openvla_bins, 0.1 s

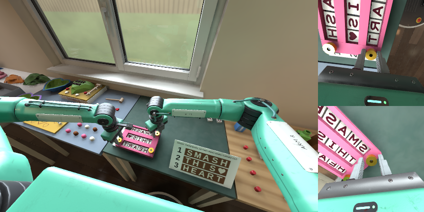R -12 155 606, 0 73 68, 78 -43 46, 36. L -218 184 578, 1 72 69, -33 65 -68, 26. Base. Camera 586, 0 -73 -69

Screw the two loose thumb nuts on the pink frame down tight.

128 128 128 128 128 128 84 128 128 128 128 161 158 38 128 128 128
